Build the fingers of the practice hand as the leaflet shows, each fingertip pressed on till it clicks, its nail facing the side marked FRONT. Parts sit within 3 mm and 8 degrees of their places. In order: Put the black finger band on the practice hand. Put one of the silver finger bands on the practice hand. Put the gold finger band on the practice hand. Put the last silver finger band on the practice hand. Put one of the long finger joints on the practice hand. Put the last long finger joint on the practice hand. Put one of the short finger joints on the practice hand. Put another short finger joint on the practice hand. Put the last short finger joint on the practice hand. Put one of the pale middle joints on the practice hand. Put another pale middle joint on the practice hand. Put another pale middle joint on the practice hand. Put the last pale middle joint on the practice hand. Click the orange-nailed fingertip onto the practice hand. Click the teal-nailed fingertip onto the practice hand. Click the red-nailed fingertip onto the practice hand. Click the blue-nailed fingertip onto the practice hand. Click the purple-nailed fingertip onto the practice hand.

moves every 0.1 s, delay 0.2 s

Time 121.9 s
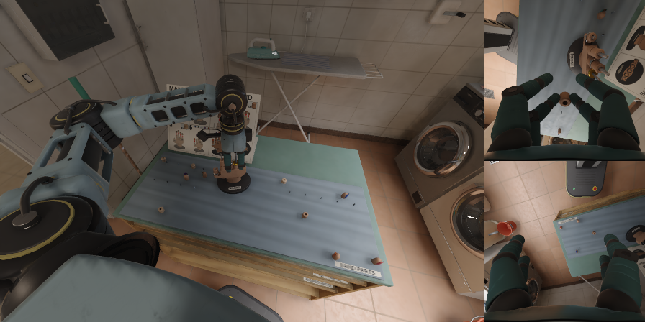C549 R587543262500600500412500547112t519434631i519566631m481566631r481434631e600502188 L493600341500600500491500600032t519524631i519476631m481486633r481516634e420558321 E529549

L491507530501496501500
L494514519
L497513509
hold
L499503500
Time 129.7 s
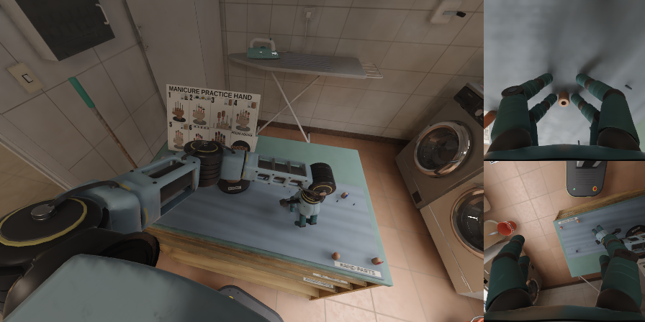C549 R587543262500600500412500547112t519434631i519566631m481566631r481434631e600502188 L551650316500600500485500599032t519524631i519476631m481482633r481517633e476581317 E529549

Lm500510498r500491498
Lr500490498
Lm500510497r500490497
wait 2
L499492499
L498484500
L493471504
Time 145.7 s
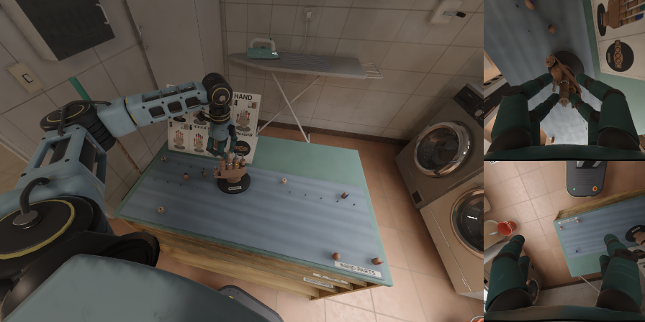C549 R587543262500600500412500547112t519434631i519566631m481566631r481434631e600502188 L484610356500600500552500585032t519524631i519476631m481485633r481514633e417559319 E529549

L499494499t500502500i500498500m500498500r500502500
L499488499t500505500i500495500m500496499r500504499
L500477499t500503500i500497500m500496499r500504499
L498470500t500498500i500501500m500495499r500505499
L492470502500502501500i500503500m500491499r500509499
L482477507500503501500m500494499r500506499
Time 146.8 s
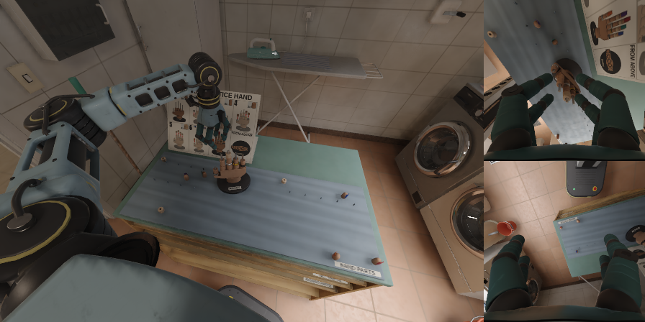C549 R587543262500600500412500547112t519434631i519566631m481566631r481434631e600502188 L473601360499600501558500582032t519524631i519476631m481475632r481525632e410555315 E529549

L434531527504519504500
L434531526505521504500
L433531526505521504500
L433531526506521503500
L433531526506521503500
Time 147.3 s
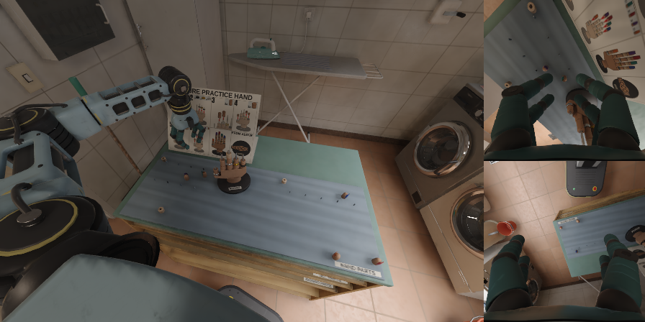C549 R588543262500600500412500547112t519434631i519566631m481566631r481434631e600502188 L446613371495600505577500564032t519524631i519476631m481476631r481524631e402556307 E529549

L433532526506519503500
L434533525505518503500
L441535522505515502500
L451536518504511502500
L467533512503507501500
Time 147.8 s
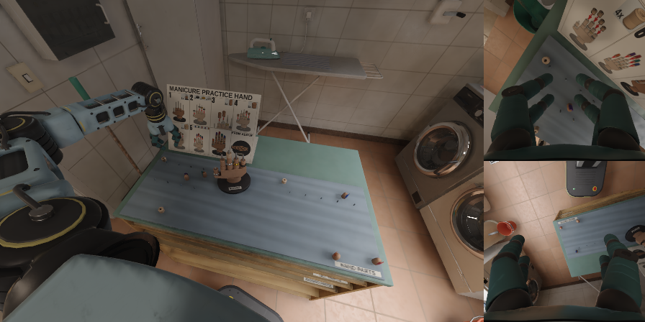C549 R588543262500600500412500547112t519434631i519566631m481566631r481434631e600502188 L419626382494599513591500541032t519524631i519476631m481476631r481524631e399557304 E529549

L481528507502504501500
L492518502502502501500
L498509500
hold
hold
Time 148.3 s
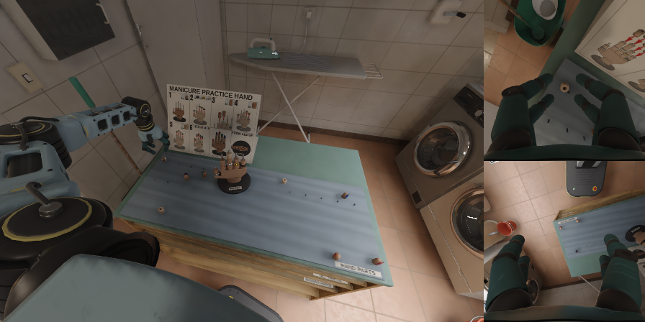C549 R588543262500600500412500547112t519434631i519566631m481566631r481434631e600502188 L408638386495599516595500532032t519524631i519476631m481476631r481524631e401560305 E529549

hold
hold
L501499499
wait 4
L501498499
hold
hold
L501499498
hold
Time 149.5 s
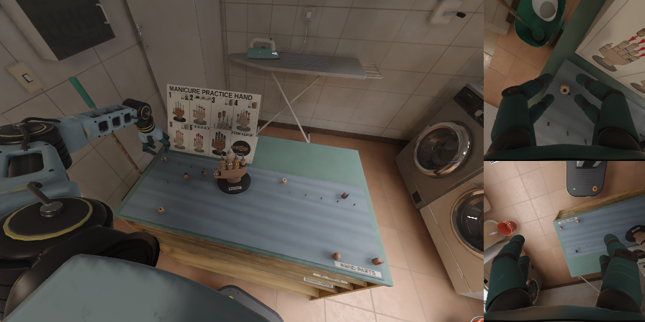C549 R588543262500600500412500547112t519434631i519566631m481566631r481434631e600502188 L408639387494598516595500532032t519524631i519476631m481476631r481524631e401560305 E529549

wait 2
L501506499
L501514499
L501520499
L501522499
L501519499500501500500
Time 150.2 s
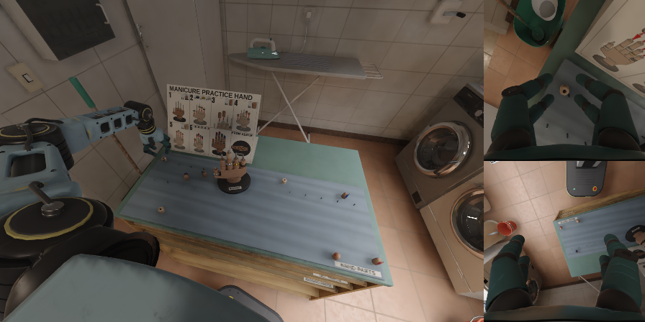C549 R588543262500600500412500547112t519434631i519566631m481566631r481434631e600502188 L408642387494598516595500532032t519524631i519476631m481476631r481524631e402561306 E529549

L501515499e506503505
L501511498
L500507498
L500504498
hold
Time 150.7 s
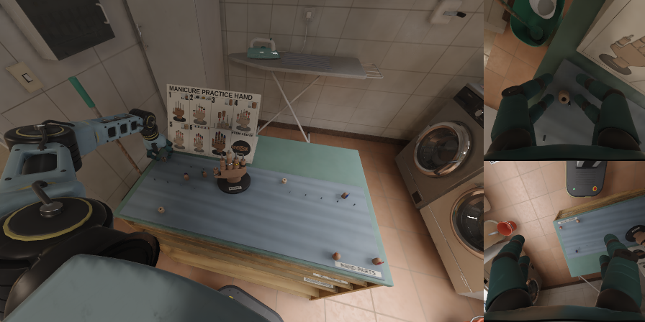C549 R588543262500600500412500547112t519434631i519566631m481566631r481434631e600502188 L408649386495599516595500532032t519524631i519476631m481476631r481524631e404563308 E529549

hold
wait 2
Lm500505502r500494502
hold
Lm500506501r500494501
Lm500508500r500491499
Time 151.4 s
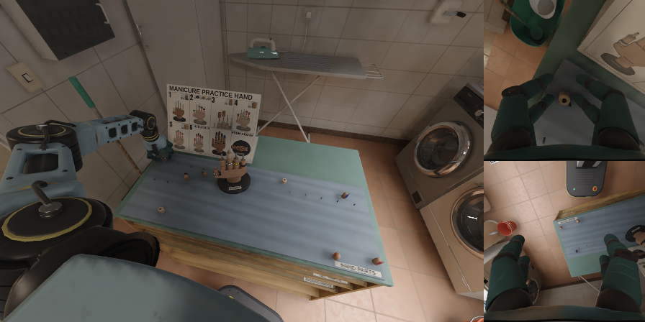C549 R588543262500600500412500547112t519434631i519566631m481566631r481434631e600501188 L408649386494599516595500532032t519524631i519476631m481477632r481522632e404563308 E529549

Lm500509499r500490498
Lm500509499r500491498
Lm500510498r500490498
Lr500490497
hold
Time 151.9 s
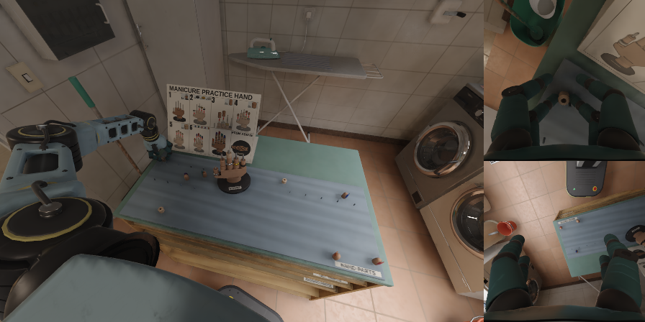C549 R588543262500600500412500547112t519434631i519566631m481566631r481434631e600501188 L408649386494599516595500532032t519524631i519476631m481484633r481514633e404563308 E529549

Lr500490497
hold
hold
L500492499
L501484499
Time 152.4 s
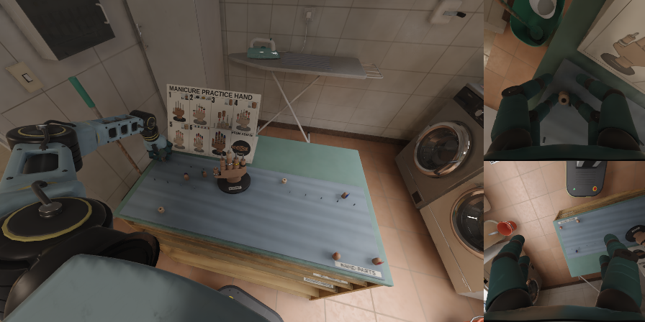C549 R588543262500600500412500547112t519434631i519566631m481566631r481434631e600501188 L408649386494599516595500532032t519524631i519476631m481485633r481514633e404563308 E529549

L507472497500503500500
L516463494500506500500
L532457489500512500500
L546455484500518500500
L558456480500524500500
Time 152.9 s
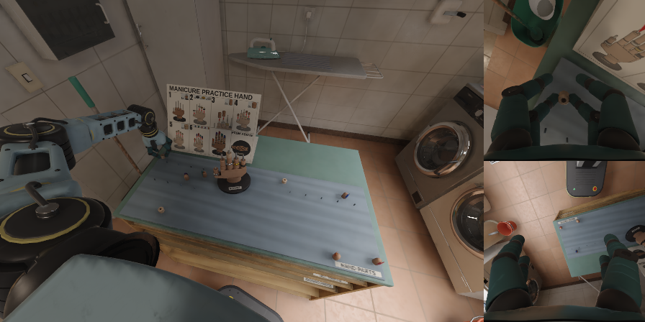C549 R588543262500600499412500547112t519434631i519566631m481566631r481434631e600501188 L411641385495599517596500528032t519524631i519476631m481484634r481514633e401559305 E529549

L565459478500528500500
L568461477499531500500
L569462476499533500500
L569462475499535500500
L569462475499536499500
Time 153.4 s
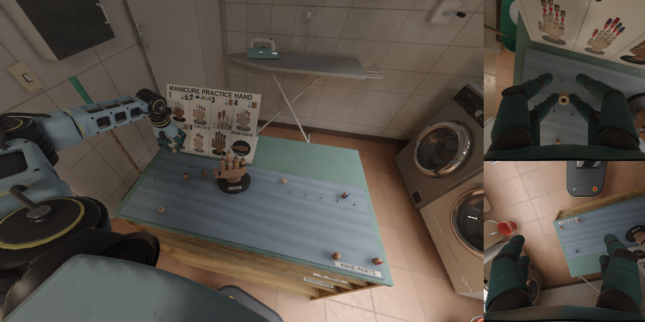C549 R588543262500600499412500547112t519434631i519566631m481566631r481434631e600501188 L435624378501598518600501493032t519524631i519476631m481484634r481514633e398555303 E529549

L568463474499537499500
L568463474499537499500
L569463473500536500500e522498522
L569465473500534500500
L569467473500531500500
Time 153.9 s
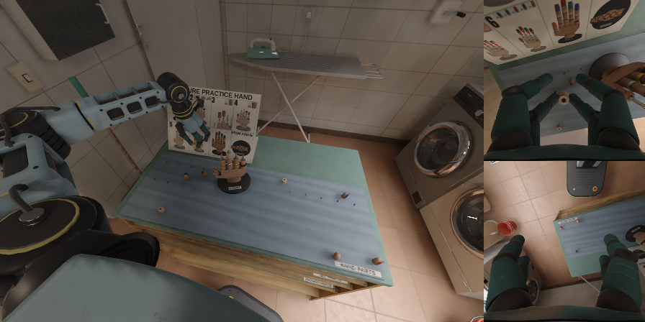C549 R588543262500600500412500547112t519434631i519566631m481566631r481434631e600501188 L463609369509598515584500445032t519524631i519476631m481484634r481514633e404555309 E529549

L567471473500527499500
L561482475500522499500
L552494479500517499500
L536507485499512500500
L522515490499508500500
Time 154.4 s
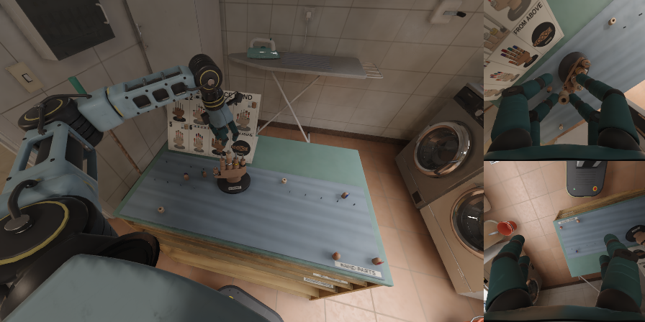C549 R587543262500600500412500547112t519434631i519566631m481566631r481434631e600501188 L490598359514598510556501417032t519524631i519476631m481484634r481514633e417555319 E529549

L510514495
L503508497500502499500
L500502498
hold
hold
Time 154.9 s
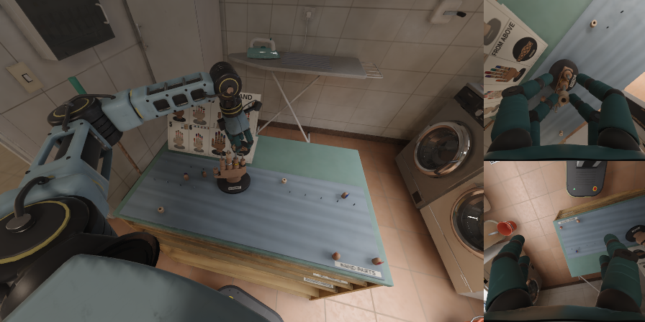C549 R587543262500600500412500547112t519434631i519566631m481566631r481434631e600502188 L498602356515599508548500412032t519524631i519476631m481484634r481514633e420557321 E529549

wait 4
L499500499
hold
hold
L499503499501500500500
L498505499
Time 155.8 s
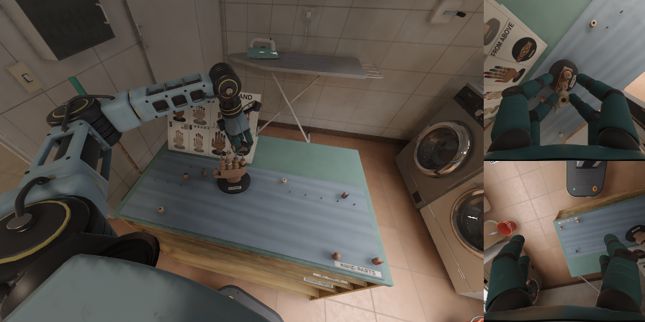C549 R587543262500600500412500547112t519434631i519566631m481566631r481434631e600501188 L498602356515598508548500412032t519524631i519476631m481484634r481514633e420557321 E529549

L498508498
L498508499
L499510499
L500511499
L500515499
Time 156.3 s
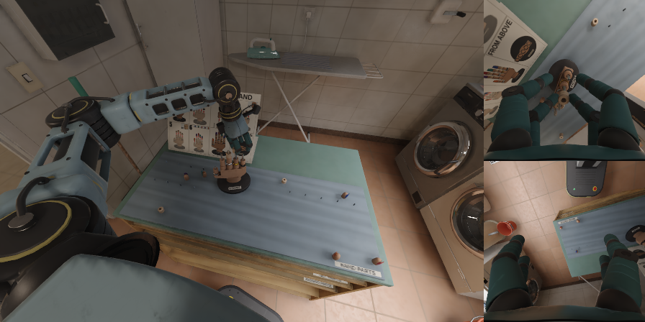C549 R587543262500600500412500547112t519434631i519566631m481566631r481434631e600501188 L498605356515598509548500412032t519524631i519476631m481484634r481514633e419558320 E529549

L500519499
L499518499
L499514499
L499508499
hold
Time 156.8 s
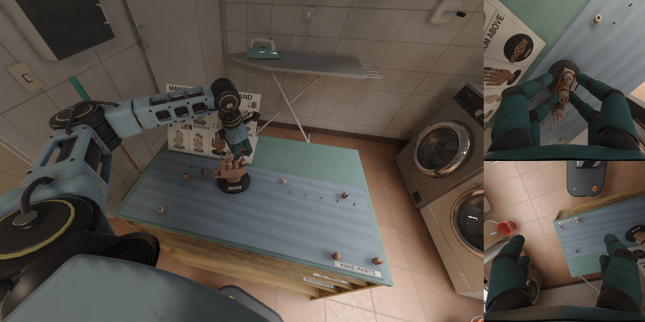C549 R587543262500600500412500547112t519434631i519566631m481566631r481434631e600501188 L498612356515598509548500412032t519524631i519476631m481485634r481514633e419560320 E529549

L499501499
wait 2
Lm500505499r500495499
L499499499m500499500r500501500
L499494499t500502500i500498500m500498500r500502500
L499486499t500505500i500495500m500496499r500504499
L499473499t500503500i500497500m500496499r500504499
